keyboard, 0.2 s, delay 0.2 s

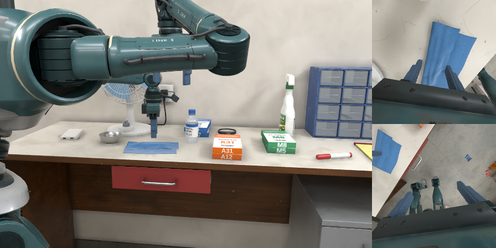R -42 75 906, 0 100 0, 72 0 -69, 110. L -122 308 1220, 0 100 0, 4 0 -100, 58. Base. Camera 469, 0 22 98, 100 -1 0

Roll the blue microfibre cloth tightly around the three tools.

L> f5 i1
